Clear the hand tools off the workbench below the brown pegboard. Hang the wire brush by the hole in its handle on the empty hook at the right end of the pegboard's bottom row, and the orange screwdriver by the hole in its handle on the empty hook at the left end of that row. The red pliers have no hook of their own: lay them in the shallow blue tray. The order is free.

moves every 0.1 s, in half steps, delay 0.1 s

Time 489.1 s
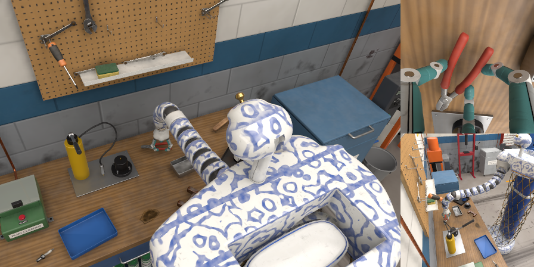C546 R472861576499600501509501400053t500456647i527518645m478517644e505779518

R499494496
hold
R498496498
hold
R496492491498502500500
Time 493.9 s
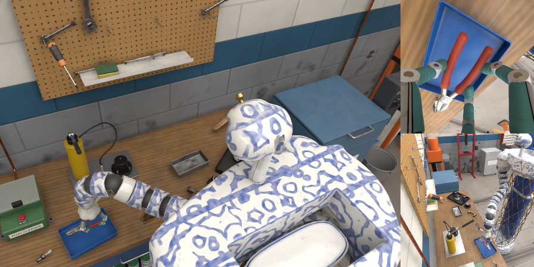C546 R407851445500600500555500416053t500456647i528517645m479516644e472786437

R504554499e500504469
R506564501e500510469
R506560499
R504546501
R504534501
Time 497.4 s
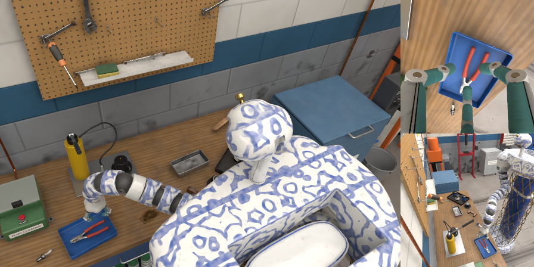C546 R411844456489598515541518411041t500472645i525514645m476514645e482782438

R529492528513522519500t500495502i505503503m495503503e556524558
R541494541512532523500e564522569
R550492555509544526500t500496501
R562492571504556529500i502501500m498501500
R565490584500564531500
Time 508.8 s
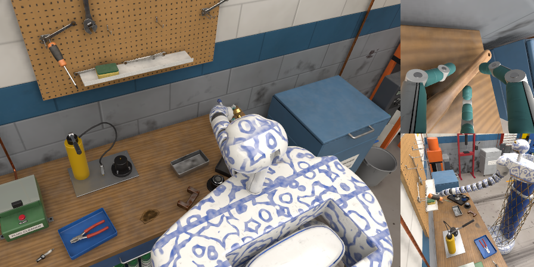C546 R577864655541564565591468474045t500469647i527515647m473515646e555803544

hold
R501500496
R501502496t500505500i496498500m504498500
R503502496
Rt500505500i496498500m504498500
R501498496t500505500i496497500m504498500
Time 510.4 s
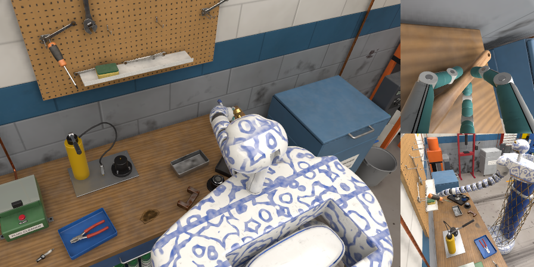C546 R577865655541564565591468474018t500484647i513507647m483510647e555803544

Ri481489487
Rt500518490i485491490m524486484
Rt500515493i491494495m521486487
Ri495496497m517484488
Rt500515492m517483488
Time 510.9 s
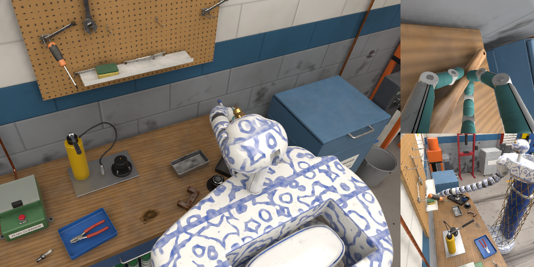C546 R577865655541564565591468474011t500485646i506504642m486512646e555803544

Ri495497498
Ri495498498m516482488
R501490496
R501480496
R501466496i496498499m516481488
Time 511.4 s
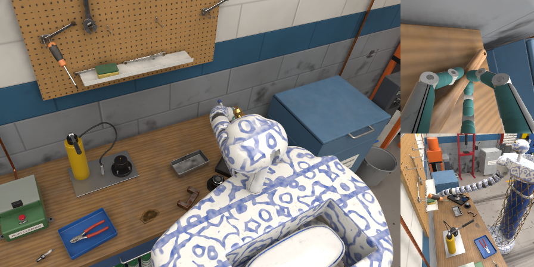C546 R577865655541564565591468474011t500485646i506504642m486511646e555803544

R501454494
R504450489t499516491i497499499m516480487
R508454481t499519490i495498498m519479485
R508458481t499521488i493496497m522478482
R508464481t499523486i492495495m524477479
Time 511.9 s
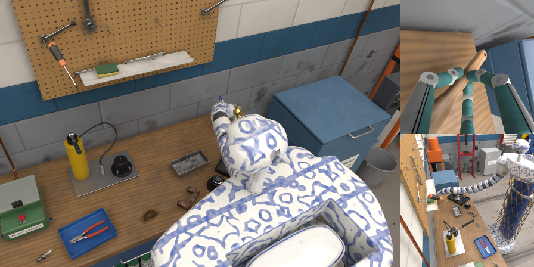C546 R578856653541564565591468474010t500485646i505504642m484510647e557806541

R505476487t499523486
Rt499523486i493496495
R501494494t499522487i494496496m523477480
hold
Rt499522486i495497497m523476479
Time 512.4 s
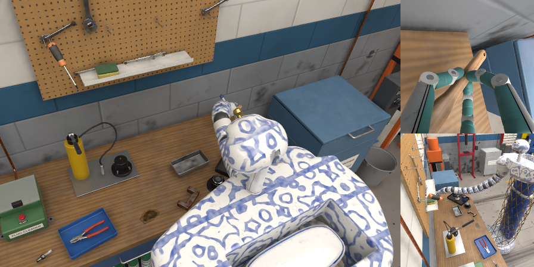C546 R579853651541564565591468474010t500485646i505504642m485510646e558808538

hold
Rt499522486i496497498
R501498496500500502500
R499492494500500500500t499522487i497498499m523475479
R497480485502500498500
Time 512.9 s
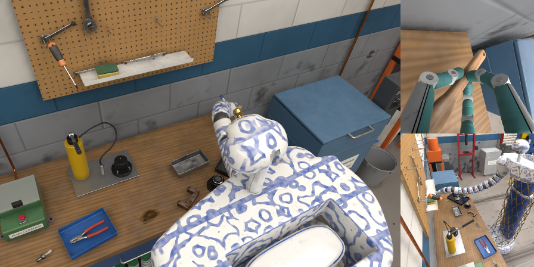C546 R579853651541564565591469474010t500485646i505504642m484510646e558808538

R493464472507502497500t499522487i498498500
R489444453511502496500t499522486m523475478
R483424440515500495500t499522486i497498499
R479418429516500493500t499522486
R471406427518498493500t499522486
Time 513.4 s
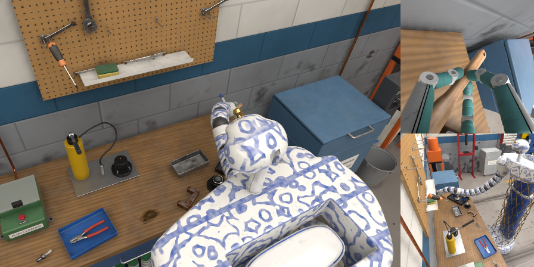C546 R577843643542558569590468472011t500485646i506504644m485510646e557814531

R463396428520496492500t499522486
R455382430522494492500t499522486
R446374434524492492500t499523486e481502451
R441370438524492492500t498523486e480494457
R436366443524490492500t498522486
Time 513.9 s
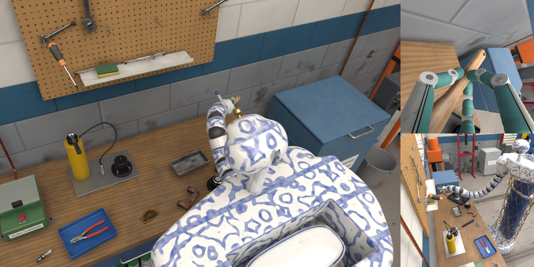C546 R568820629541545579590468471011t500485645i506504644m485510646e554820517

R435368445524490492500t498523486
R433368446524490492500t498523486
R435370449522490492500t498523486
R432366450522488490500t498523486
R432368450522488490500t498523486
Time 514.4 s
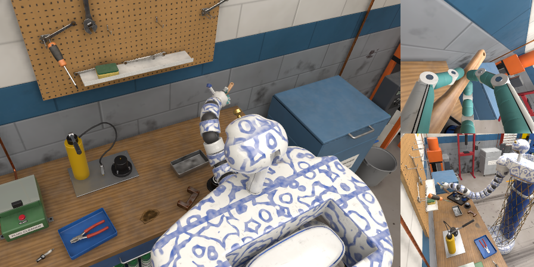C546 R554791618536528589591468473011t500485645i506504644m485510646e549816510

R432370450522488490500t498523486m524475478
R432368450522488492500t498523486
R432368452522488492500t498523486
R433370454522488492500t498523486
R433370454520488492500t498522486
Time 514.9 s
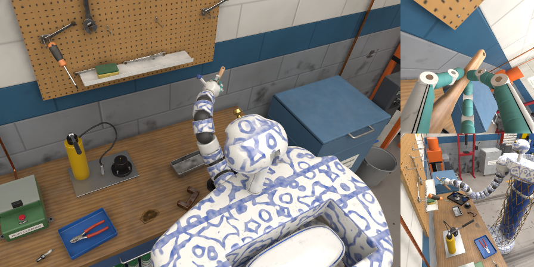C546 R540763608529511595591467476011t500485645i506504644m485510646e541809507

R432368454520486492500t498522486e467446500
R434364452520486492500t498522486
R437364455520484492500t498522486
R446370461516482491500t498522486
R459380468514478492500t498522486
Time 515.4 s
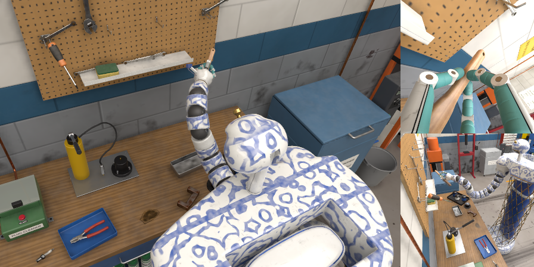C546 R525734599519496598591464481011t500485645i506504644m485510646e533797507

R472402476509480494500t498522487
R485428485507482495500t498522487
R492458490t498522487
Rt498522487
Rt498522487
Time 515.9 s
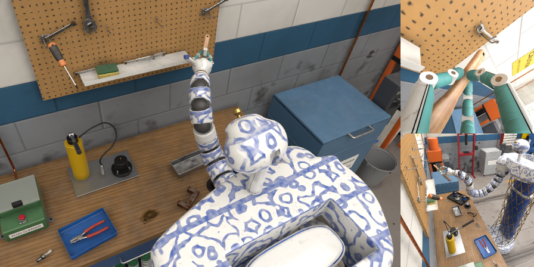C546 R520717596507490599592461490011t500485645i506504644m485510646e532786509

Rt498522487
Rt498522487
Rt498522487
Rt498522487
Rt498522487
R499500496t498522487
Rt498522487i497498499
R499500496t498522487
Rt498522487
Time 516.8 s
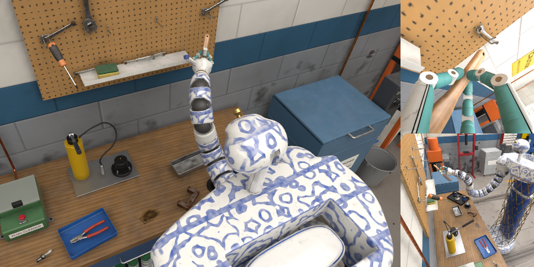C546 R520717596506489599592461490010t500485645i506504644m485510646e532786509

Rt498522487
Rt498522487
Rt498522487
R506498501498496500500t498522487
R515500505496490497500t498522487
R533496510493482497500t498522487
R544490513493474497500t498522487i497499498
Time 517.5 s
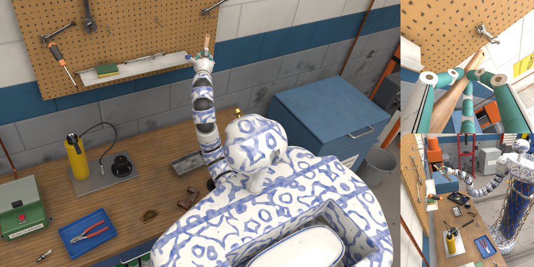C546 R522717597503491600592460494010t500485645i506504644m485510646e534786510

R554480517491468494500t498522487
R557470519491464492500t498522487
R553464519491466492500t498522487e665444563
R540464512493474493500t498522487
R527472507495482495500t498522487
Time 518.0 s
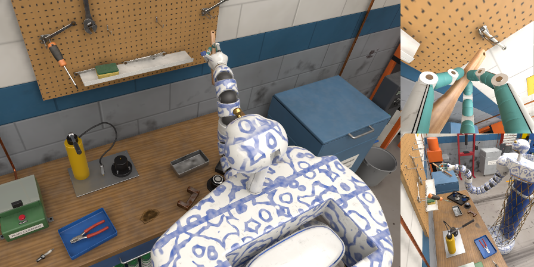C546 R532713601480497598589457517011t500485645i506504643m485510646e553780519

Rt498522487e573472524
Rt498522487
Rt498522487
R499494496500498500500t498522487
Rt498522487
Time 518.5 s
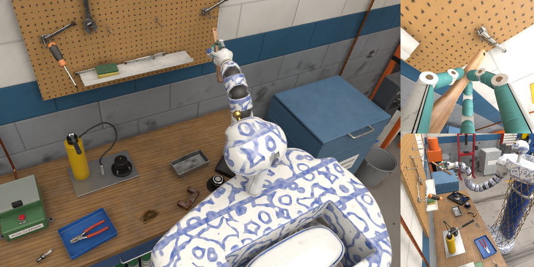C546 R535711602475499597587456523011t500485645i506504643m485510646e569774525

Rt498522487
R499496496t498522487
R498484498t498522487
R496466501498500498500t498522487
R493446503t498522487
R493434505496500497500t498522487
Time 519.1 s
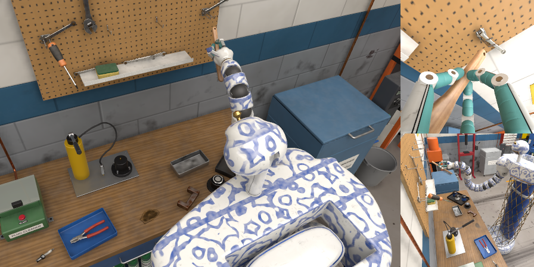C546 R534709603474500597587456523011t500485645i506504643m485510646e569772526

R490432510496500497500t498522487
R488436518t498522487
R486450522t498522487
R483472523t498522487e484470509
R484490517t498522487
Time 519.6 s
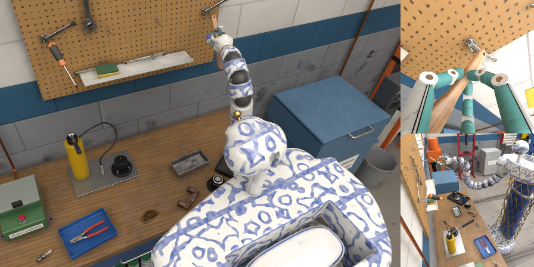C546 R532696606474502597586455524011t500485645i506504643m485510646e565758530

R492496509t498522487
Rt498522487
Rt498522487
Rt498522487
Rt498522487
Rt498522487
Rt498522487
R498500498498500500500t498522487
R500502502498500502500t498522487
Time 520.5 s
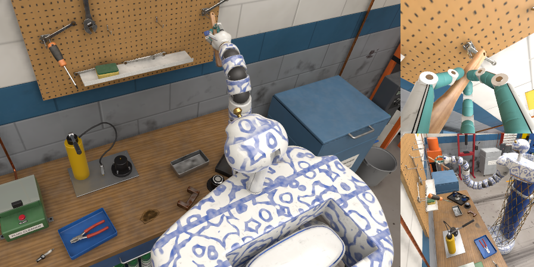C546 R531695609474502597586455524011t500485645i506504643m485510646e563757530

R499504504498498502500t498522487
R499506506t498522487
R497506504500498502500t498522487
R496506501t498522487
R496508499502500502500t498522487
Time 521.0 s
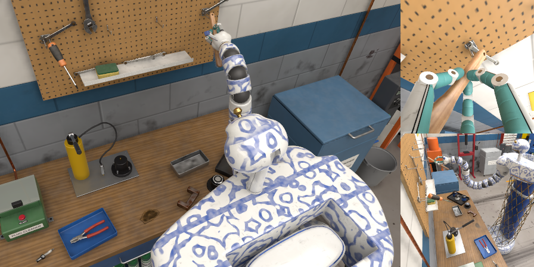C546 R531697611473503596586456525011t500485645i506504643m485510646e564758530

R496508499t498522487
R496508501502500500500t498522487
R498508502t498522487
R498508502502500500500t498522487
R498508502t498522487
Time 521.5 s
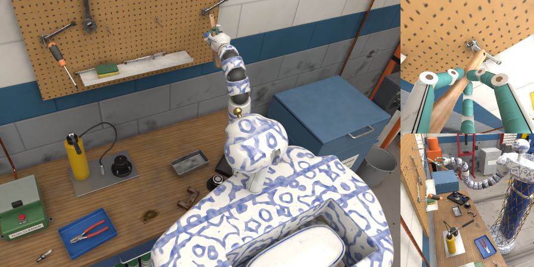C546 R530699612473501596586456525011t500485645i506504643m485510646e563761530

R496508501502500500500t498522487
R496508499504500501500t498522487
Rt498522487
R498500498t498522487i497498499
R499496496t498522487
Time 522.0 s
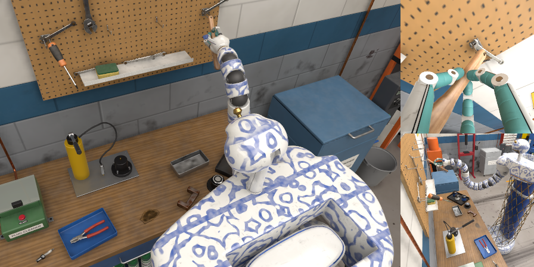C546 R530702613473499596587456524011t500485645i506504643m485510646e564764530

Rt498522487
Rt498522488
Rt498522488
Rt498522487
Rt498522487
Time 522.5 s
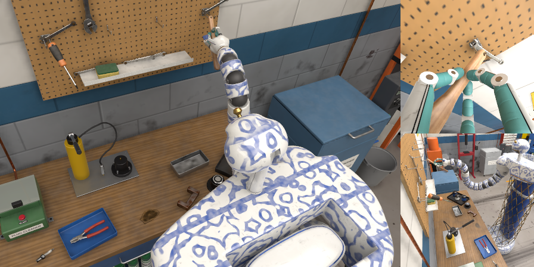C546 R530702613473499596587456524011t500485646i506504644m485510646e564764530

R499496496t498522487
Rt498522487
Rt498522487
Rt498522487
Rt498522487
Rt498522487
Rt498522487
R496500497502500502500t498522487
R496506501509500508500t498522487
R493512505516498511500t498522487
R492518509522498512500t498522487
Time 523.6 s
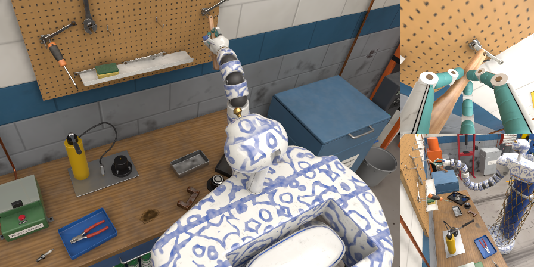C546 R529702614473496596588458523011t500485646i506504644m485510646e563766530

R492522511526500513500t498522487
R491522513528500514500t498522487
R489518512529500516500t498522487
R489516512529500516500t498522487
R489518514528500514500t498522487
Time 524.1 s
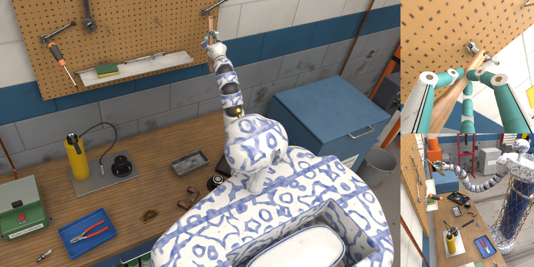C546 R528706616474474593592464516011t500485646i506504644m485510646e563782527

R491516517528500514500t498522487
R493514517530500512500t498522487
R493512517530498512500t498522486
R492512519531498510500t498522487
R492512521531498510500t498522487
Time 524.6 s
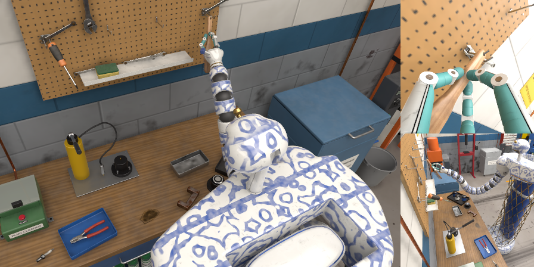C546 R526709620477453585595470509011t500485646i506504644m485510646e559796526

R492510521531498508500t498522487
R491510523531498506500t498522487
R493510523532496502500t498522487
R495508524531496500500t498522487
R497506524531496498500t498522487
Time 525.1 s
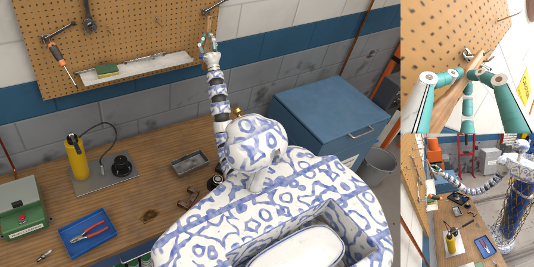C546 R525712625478433571596473505011t500485645i506504644m485510646e555804528

R499506524530496494500t498522487
R502502521528498491500t498522487
R502500519522498490500t498522487
R503502515516498493500t498522487
Rt498522487
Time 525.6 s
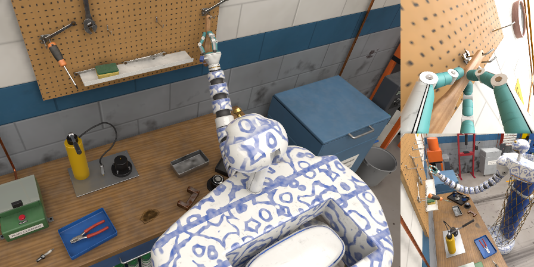C546 R525713630474422556595468501011t500485645i506504644m485510646e558803535

Rt498522487
R499494496502500498500t498522487
R499494496t498522487
Rt498522487
Rt498518490i498499499m522481483
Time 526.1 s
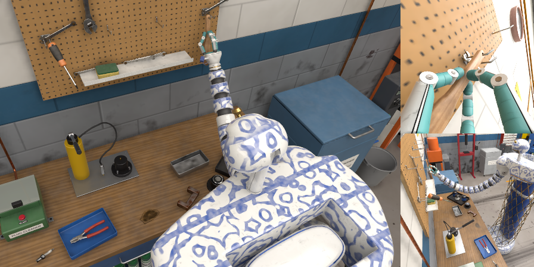C546 R525713631472421554594467500011t500485645i506504644m485510646e559802537

Rt499507497i499500500m508492496
Rt500499500i501500500m499500500
Rt500497500i502502500m497500500
Rt500495500i504503500m496501500
Rt500486500i516509502m488505500
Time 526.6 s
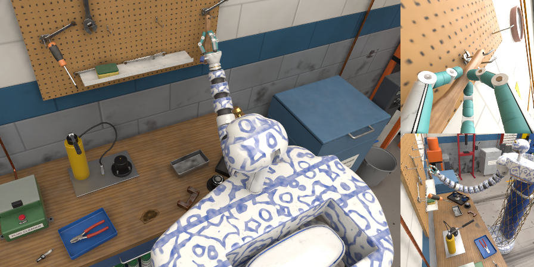C546 R525713631472421554594467500016t500482646i507505644m483512647e559802537

R499498496t500486500i516509502
Rt500492500i513507502m494502500
Rt500499500i507504501m499500500
hold
Ri502501500
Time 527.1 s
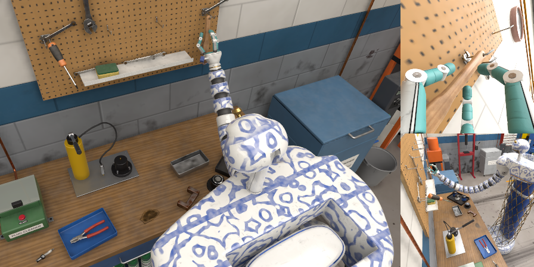C546 R525713631472421554594467500044t500469646i524514646m473515647e559802537

hold
hold
hold
hold
hold
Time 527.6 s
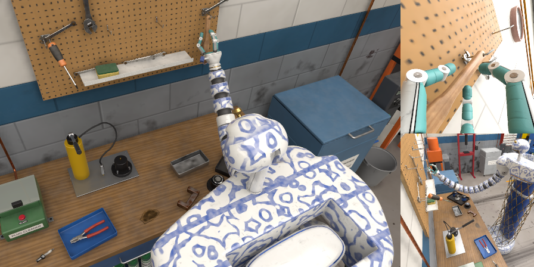C546 R525713631472421554594467500044t500470646i526515646m474515647e559802537

hold
hold
hold
hold
hold
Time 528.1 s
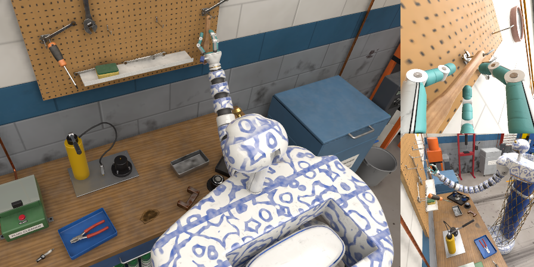C546 R525713631472421554594467500044t500470646i526515646m474515647e559802537

hold
hold
hold
hold
hold
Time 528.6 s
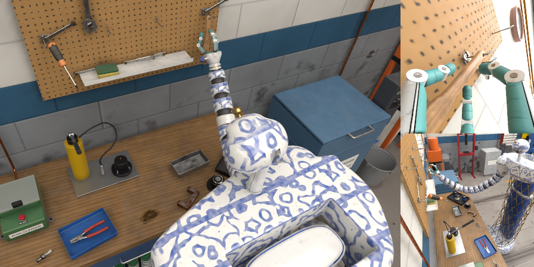C546 R525713631472421554594467500044t500470646i526515646m474515647e559802537

hold
hold
hold
R506500481
R515504464
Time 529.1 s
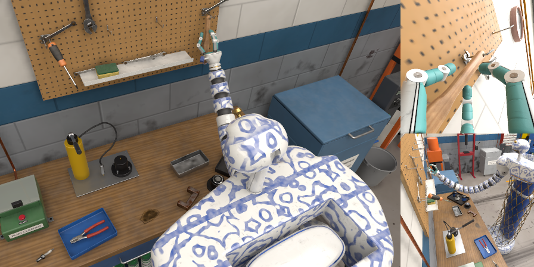C546 R525713631472421554594467500044t500470646i526515646m474515647e560803537

R528512440
R538516422
R542516412
R542510412
R533508427
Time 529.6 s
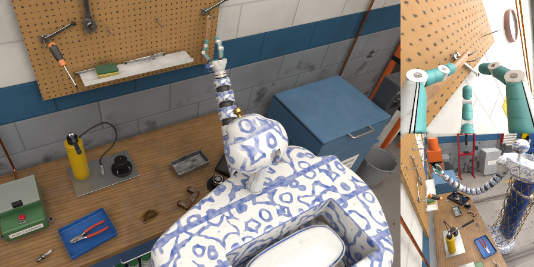C546 R533716616472421555594466500044t500470646i526515646m474515647e568813527

R525500444
R514500468
R505498483
hold
hold
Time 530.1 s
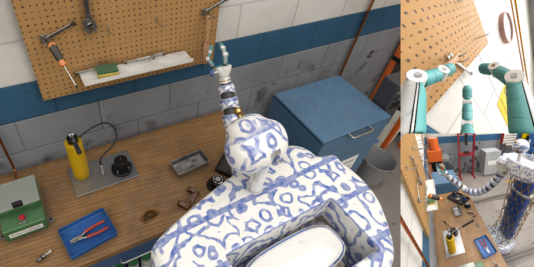C546 R537717609472421554594467500044t500470646i526515646m474515647e572816523

hold
hold
hold
hold
hold
hold
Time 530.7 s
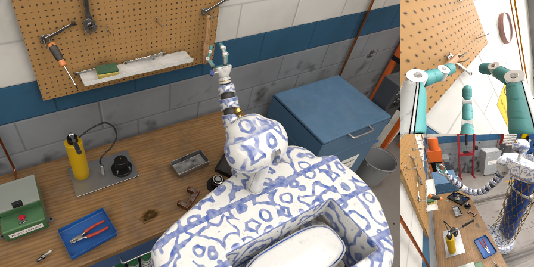C546 R537717609472421554594467500044t500470646i526515646m474515647e571816523

hold
hold
hold
hold
hold
hold
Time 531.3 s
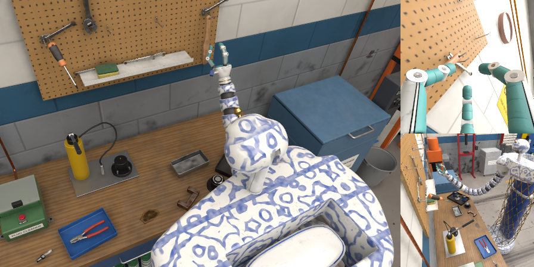C546 R537717609472421554594467500044t500470646i526515646m474515647e571816523

hold
hold
hold
hold
hold
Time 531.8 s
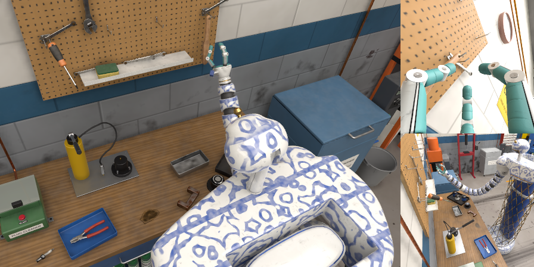C546 R537717609472421554594467500044t500470646i526515646m474515647e571816523

done
